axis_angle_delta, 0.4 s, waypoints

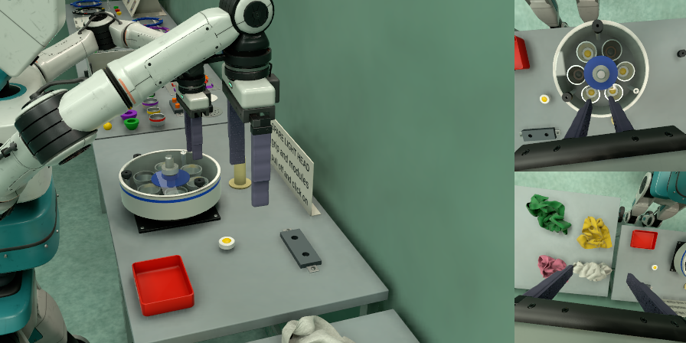R 462 -423 403, 0 0 -100, 0 100 0, 128. L 479 182 159, 0 0 -100, -11 99 0, 39. Camera 246 -1251 866, 24 85 -47, 96 -27 0

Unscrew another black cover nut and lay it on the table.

right position: 0.0 0.0 0.0; rotation: 0.99 0.09 0.14 0.1
left position: -0.5 -7.8 -0.4; rotation: -0.01 0.00 -1.00 41.3
